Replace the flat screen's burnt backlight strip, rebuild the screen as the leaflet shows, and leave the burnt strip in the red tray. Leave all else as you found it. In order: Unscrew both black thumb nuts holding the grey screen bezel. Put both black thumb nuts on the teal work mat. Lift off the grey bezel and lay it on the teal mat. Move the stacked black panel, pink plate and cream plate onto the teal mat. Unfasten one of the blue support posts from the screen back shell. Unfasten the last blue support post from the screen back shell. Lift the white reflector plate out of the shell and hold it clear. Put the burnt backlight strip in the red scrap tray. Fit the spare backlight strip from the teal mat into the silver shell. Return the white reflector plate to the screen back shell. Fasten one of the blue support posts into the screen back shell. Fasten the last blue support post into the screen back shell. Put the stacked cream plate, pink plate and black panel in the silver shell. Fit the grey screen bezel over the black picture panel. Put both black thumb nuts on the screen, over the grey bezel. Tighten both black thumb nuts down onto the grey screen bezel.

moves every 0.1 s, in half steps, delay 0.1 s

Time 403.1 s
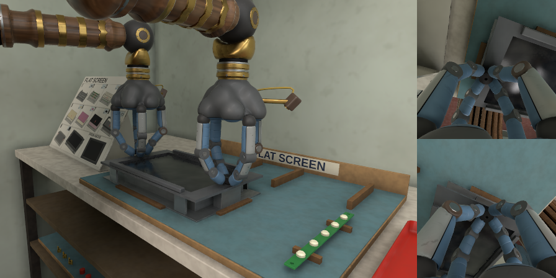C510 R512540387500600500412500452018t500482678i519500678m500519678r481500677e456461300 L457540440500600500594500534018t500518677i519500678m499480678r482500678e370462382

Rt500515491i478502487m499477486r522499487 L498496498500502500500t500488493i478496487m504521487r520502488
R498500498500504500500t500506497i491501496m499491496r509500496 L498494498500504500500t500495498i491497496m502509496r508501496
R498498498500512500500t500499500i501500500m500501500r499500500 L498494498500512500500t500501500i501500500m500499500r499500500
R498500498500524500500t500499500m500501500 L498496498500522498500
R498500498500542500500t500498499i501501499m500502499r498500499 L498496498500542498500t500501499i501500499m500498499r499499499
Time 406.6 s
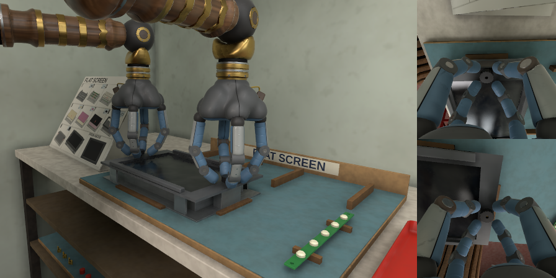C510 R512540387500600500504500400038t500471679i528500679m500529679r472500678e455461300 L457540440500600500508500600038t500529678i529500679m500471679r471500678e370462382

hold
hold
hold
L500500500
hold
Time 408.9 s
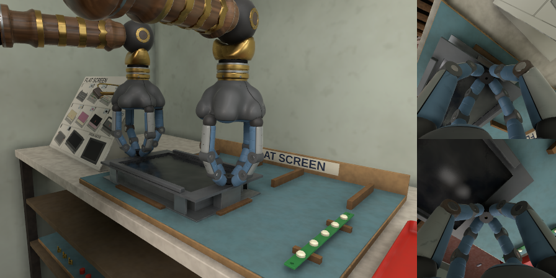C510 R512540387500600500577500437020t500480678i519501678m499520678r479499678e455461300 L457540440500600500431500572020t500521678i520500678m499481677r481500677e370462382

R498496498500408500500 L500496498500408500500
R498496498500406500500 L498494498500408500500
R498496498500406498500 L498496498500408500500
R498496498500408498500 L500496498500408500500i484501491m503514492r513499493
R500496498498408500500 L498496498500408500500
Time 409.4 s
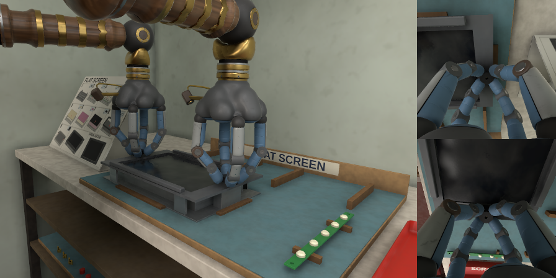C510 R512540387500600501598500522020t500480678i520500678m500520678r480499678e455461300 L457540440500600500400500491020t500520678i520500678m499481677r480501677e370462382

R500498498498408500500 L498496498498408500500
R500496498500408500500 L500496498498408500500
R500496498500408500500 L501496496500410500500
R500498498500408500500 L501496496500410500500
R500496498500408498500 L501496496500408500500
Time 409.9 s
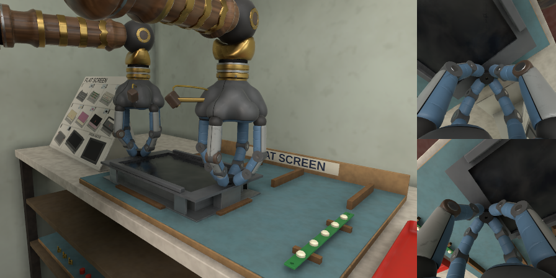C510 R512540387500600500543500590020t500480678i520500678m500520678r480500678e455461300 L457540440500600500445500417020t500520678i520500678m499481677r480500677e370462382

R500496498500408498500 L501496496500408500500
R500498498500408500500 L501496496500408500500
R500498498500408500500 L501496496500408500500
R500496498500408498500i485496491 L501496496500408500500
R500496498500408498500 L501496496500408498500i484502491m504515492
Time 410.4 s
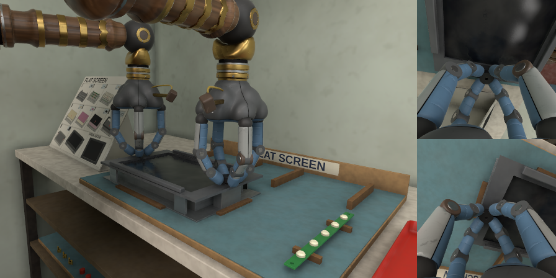C510 R512540387500600500456500590020t500480678i520500678m500520678r480500677e455461300 L457540440500600499531500405020t500520678i520500678m499480677r480500677e370462382

R500498498500408500500 L501496496500408498500
R500498498500406500500 L501496496500408500500
R500496498500406500500 L500496498500410500500
R500496498500408500500 L500496498500410500500i484502491m502515492r512500494
R500498498500408498500 L501496496500408500500
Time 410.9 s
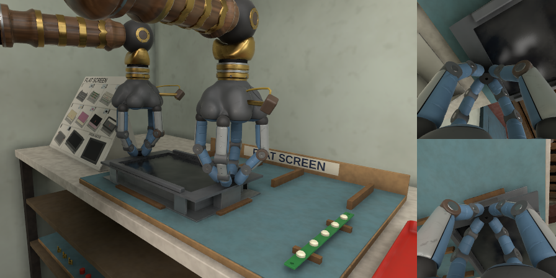C510 R512540387500600500404500529020t500480678i520500678m500520678r480500678e455461300 L457540440500600499590500457020t500520678i520500678m500480677r481499677e370462382

R500498498500408498500 L500496498500408500500
R500496498500426500500 L500496498500426500500
R500498498500464500500 L502496498500464500500
hold
L500496498
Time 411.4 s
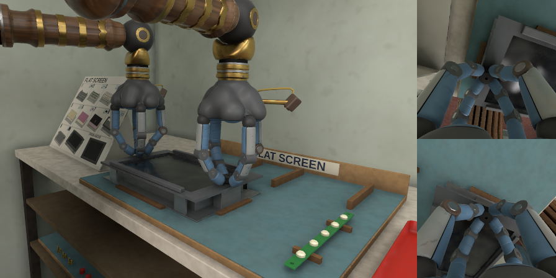C510 R512540387500600500412500453020t500480678i519500678m500520678r480500678e455461300 L457540440500600499594500534020t500520678i520501678m500480678r481499677e370462382

Lr511501494
Rt500506497i492498496m500492496r508501496 Lt500495497i490501495m501508496r506501497
R500496498t500501500i499500500m500499500r501500500 Lt500499500i499500500m500501500r501500500
R500496498500508500500t500499500i501500500m500501500r499500500 L500496498502506500500t500501500i501500500m500499500r499500500
R498498498500516500500t500498500i501500500m500501500r499500500 L500496498502516500500t500502500i501500500m500499500r498500500
R498498498500530500500t500498499i502500499m500501499r498500499 L500498498500530500500t500502499i502501499m500498499r498500499
R498498500500550500500t500497499i503500499m500502499r498500499 L498498500500550500500t500503500i502500499m500498499r497500500
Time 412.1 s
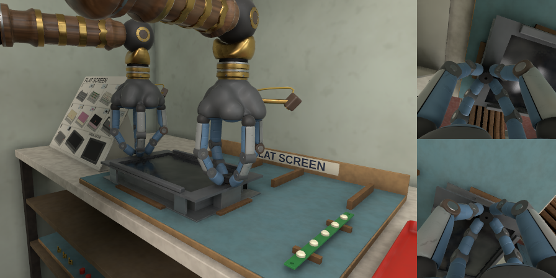C510 R512540387500600500410500456024t500479678i521500678m500522679r478500678e455461300 L457540440500600500595500531023t500521678i522500679m500478678r479499678e370462382

R498498500502568500500t500495500i506500500m500506500r495499500 L498498500500568500500t500505501i506500500m500495500r495500501
R498500498502580500500t500495501i506500501 L498498498500582500500t500505501m500495500r494500501
R498500498500588500500t500496501r496500501 L498500498500588500500t500504501m500496501
R498498498500592500500 L498500498500590500500m500497501
R498498498500592500500 L498498500500592498500r498500501
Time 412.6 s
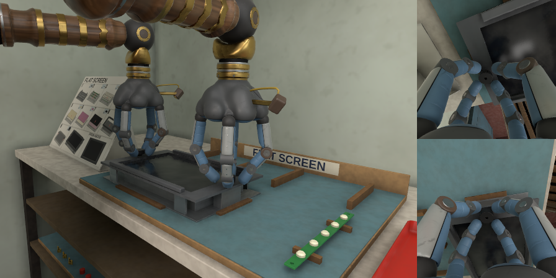C510 R512540387500600500403500524036t500473678i527500678m500528678r472500678e455461300 L457540440500600500592500462035t500527679i528500679m500473678r473499678e370462382

R498500500500592500500 L498498500500592498500t500501500
R498498500500592500500 L498498498500592500500
R498498500500592502500i501500500 L500498498500590500500
R498498498500592502500 L500500498500590500500
R500498498500592500500 L498500498500592500500
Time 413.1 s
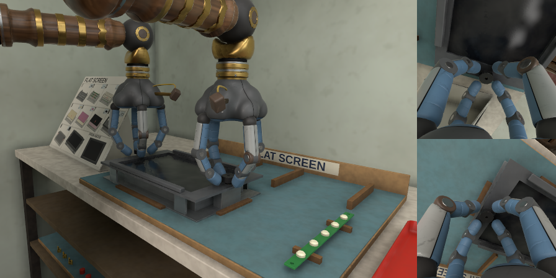C510 R512540387500600500459500591037t500472679i528500678m500528678r472500678e455461300 L457539440501600500528500404038t500529679i528500679m500471679r471499679e370462382

R500498498502590500500 L498498500500592500500
R498500500502590500500 L498498500500590500500
R498500500500592500500 L498498500500590500500
R498498498500592500500 L498498500500592500500
R498498498500592500500 L500498498502592500500
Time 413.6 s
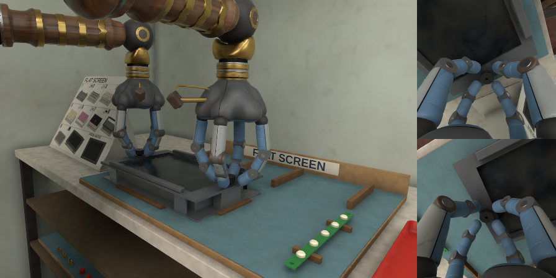C510 R512540387500600500545500589037t500472679i529500678m500528678r472500678e455461300 L457539440500600499443500418038t500529679i528500679m500471679r471499679e370462382

R498498498500592500500 L500498498502590500500
R500498498500592500500 L498498498500590500500
R500498500502592500500 L498500498500592500500
R498498500502590500500 L500500498500592500500
R498500498500590500500 L500498500500590500500
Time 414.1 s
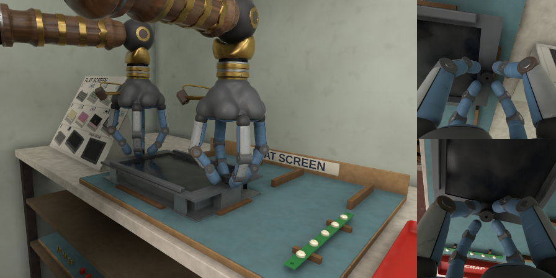C510 R512540387500600500598500519037t500472679i529500678m500528678r472500678e455461300 L457540440500600500400500494038t500529679i528500679m500471679r471499679e370462382

R498500498500592500500 L498498500500590500500
R498498500500592500500 L498498498500592500500
R498498500500592500500 L498498498500592498500
R500498498502592500500 L498498500500590498500
R500498498502592500500 L498500500502590500500
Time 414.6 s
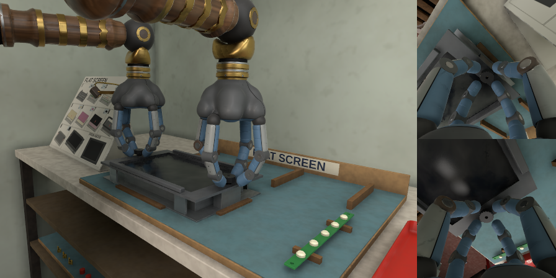C510 R512540387500600500576500435037t500472679i529500678m500528678r472500678e455461301 L457539440500600499433501574038t500529679i528500679m500471679r471499679e370462382

R498498498500590500500 L500498498502592500500
R498498498500590500500 L500498498500592500500
R498500500500590500500 L498498500500588500500
R498500500500560500500 L498498500500558498500
L498498498500522498500
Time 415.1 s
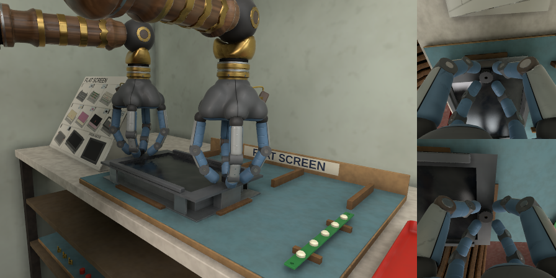C510 R512540387500600500507500400037t500472679i529500678m500528678r472500678e455461301 L457539440500600500506500600038t500529679i528500679m500471679r471499679e370462382

R498498498500502498500
hold
R498498498500500500500t500501500m500499500r501500500 Lt500499500i498500500m500501500r502501500
Rt500507500i494500500m500494500r506500500 Lt500493500i493500500m500507500r508501500
Rt500511500i489500500m500489500r511500500 L498500500500498500500t500488500i488500500m500512500r512500500
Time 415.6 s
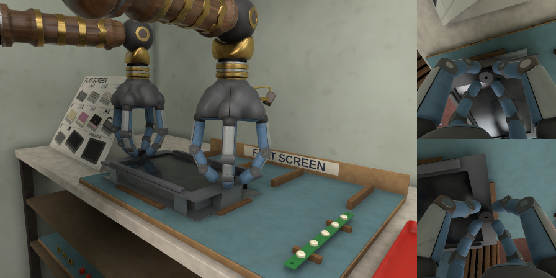C510 R512540387501600500489500401037t500472679i529500678m500528678r472500678e454461300 L457539440501600500524500597038t500529679i528500679m500471679r471499679e370462382

R500500500500498500500t500511500i489500500m500489500r511500500 Lt500495500i497500499m500504499r503500499
R500498500500496500500t500502499i497500499m500496499r503500499 L500498498500496500500t500496497i492500496m500507496r508500496
R498498498500490500500t500504496i494500495m500493495r507499495 L500498498500490500500t500493495i487500493m500511493r512500493
R498500498500484500500t500509493i488500491m500486490r514499490 L498498498500484500500t500489494i482500491m500516492r517500491
R498498498500468500500t500507495i491500494m500489493r511500493 L498496498500468500500t500493497i487500494m500510496r511500495
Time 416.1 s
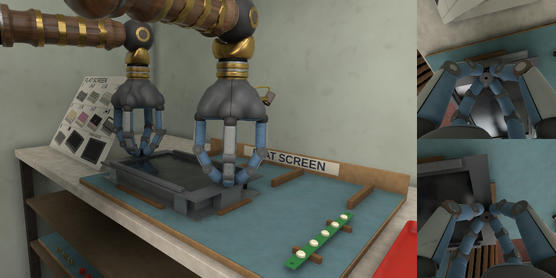C510 R512540387500600500492500400021t500480678i521500678m500521679r479500679e455461300 L457540440500600500520500598022t500521678i521500678m500480677r480500678e370462382

R500496498500448500500t500506497i493500496m500492495r509501495 L498496498500448500500t500493496i487500493r511500494
R498496498500428500500t500507497i492499496m501490495r510501495 L498496498500428500500t500491495i485499492m499511494r512501493
R498496498500414500500t500508496i490499495m501489494r512501494 L498498498500414500500t500490494i484498491m498512493r514502492
R498496498500410500500t500510495i488499494m501487493r514501493 L498498498500410500500
R498496498500408500500 L498496498500410500500i484497491
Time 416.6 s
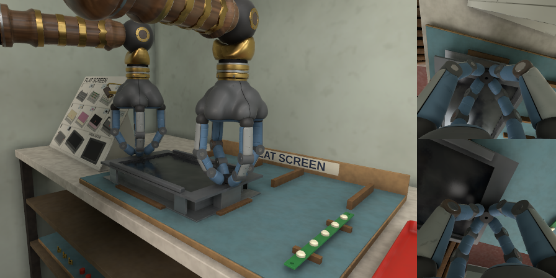C510 R512540387500600500547500412019t500480678i519500677m500519677r480499677e455461300 L457540440501600500464500593020t500520678i520502678m501481677r481499677e370462382

R500496498500408500500 L498496498500408502500t500491495
R500496498500408500500t500509495 L498496498500408502500
R500496498500408500500 L498496498500408500500
R500496498500408500500 L499496496500408500500r515503492
R500496498500406498500 L501496496500408500500
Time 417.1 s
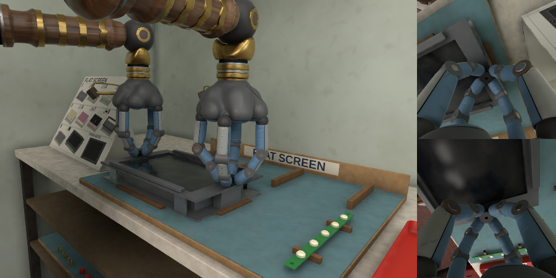C510 R512540387500600500596500473019t500481677i519500677m500519677r481500677e455461300 L457540440500600500408500539020t500520677i520501678m500481677r481499677e370462382

R500496498500406498500 L501498496500408500500
R500496498500408500500 L499496496500408500500
R500496498500408500500 L501496496498408500500
R500496498500408500500 L501498496498408500500
R500496498500408500500 L501496496500408500500
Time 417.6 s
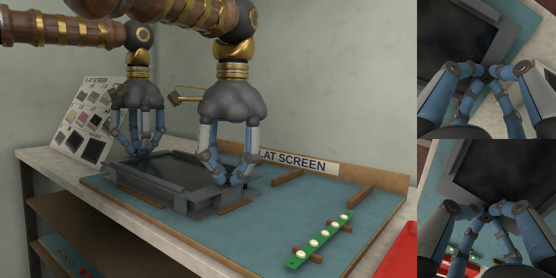C510 R512540387500600500575500567019t500481677i519500677m500519677r481500677e455461300 L457540440500600500417500444020t500520677i520501678m500481677r481500678e370462382

R498496498500408500500 L501496496500410500500
R498496498500408498500 L501498496500410500500
R500496498500408498500 L501498496500408500500m499511494r516504491
R500496498500408500500 L501496496500408498500
R500496498500408500500 L501496496500408498500
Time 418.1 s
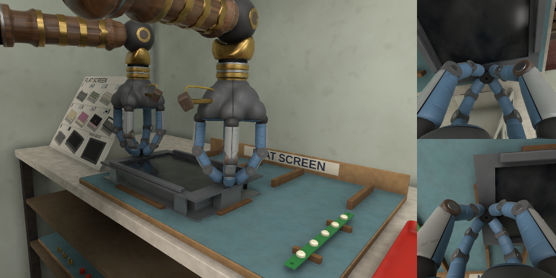C510 R512540387500600500494500600019t500481677i519500677m500519677r481500677e455461300 L457540440499600500492500400020t500520677i520501678m500481677r481500678e370462382

R500496498500408498500 L501498496500408500500
R498496498500408498500i489498494r513501492 L501498496500408500500
R498496498500406500500 L500496498500408500500
R500496498500406500500 L500496498500408498500
R500496498500408500500 L502498498500408498500
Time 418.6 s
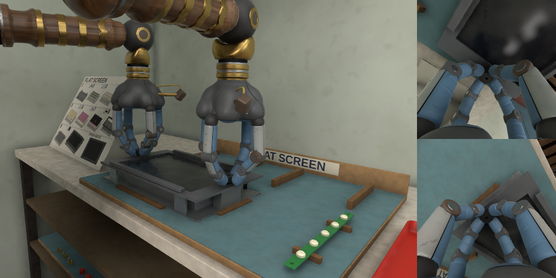C510 R512540387500600500418500557019t500481677i519500677m500519677r481500677e455461300 L457540440500600500573500432020t500520677i520500678m500481677r481500677e370462382

R498496498500408498500 L502498498500410500500
R498496498500408498500 L500496498500410500500
R500496498500408500500 L500498498500408500500
R500496498500420500500 L500498498500420500500
R498496498500456500500 L500496498500456500500
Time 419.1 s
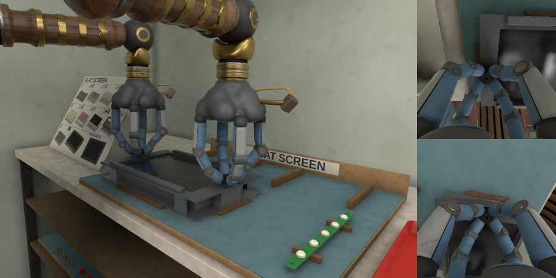C510 R512540387500600500402500479019t500481677i519500677m500519677r481500677e455461300 L457540440500600500600500505020t500520677i520500678m500481677r481500677e370462382

hold
Rt500507496i493498496m500490494r510501494 L500498498500498498500t500493496i487499493m499509496r514504492
Rt500506497i494498497m500492495r509501495 Lt500491496i485499492m499511495r516504491
hold
Rm500492496 Li484499491
